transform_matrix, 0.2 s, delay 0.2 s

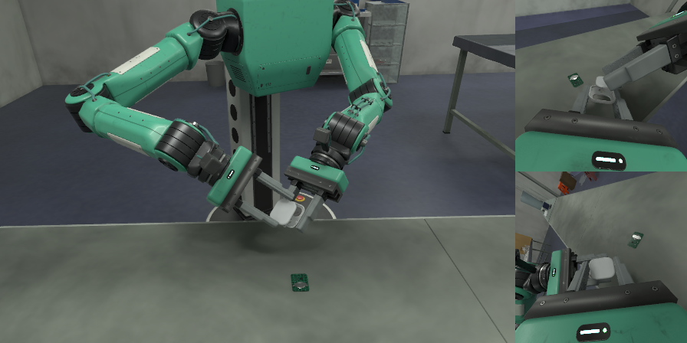R 688 -374 103, 57 64 -52, 28 -75 -60, 47. L 689 -349 68, 28 -77 -58, -94 -34 0, 42. Camera 1183 -674 483, -78 41 -47, 48 88 -3
right matrix: 0.775 0.278 0.568 0.688 -0.197 -0.747 0.635 -0.374 0.601 -0.604 -0.524 0.103; gripper: 0.047
left matrix: 0.196 -0.941 0.276 0.689 -0.543 -0.338 -0.769 -0.349 0.817 0.001 -0.577 0.068; gripper: 0.042

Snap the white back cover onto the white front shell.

right matrix: 0.775 0.279 0.568 0.687 -0.196 -0.747 0.635 -0.371 0.601 -0.603 -0.524 0.097; gripper: 0.037
left matrix: 0.195 -0.941 0.276 0.689 -0.542 -0.339 -0.769 -0.349 0.817 0.001 -0.576 0.068; gripper: 0.031
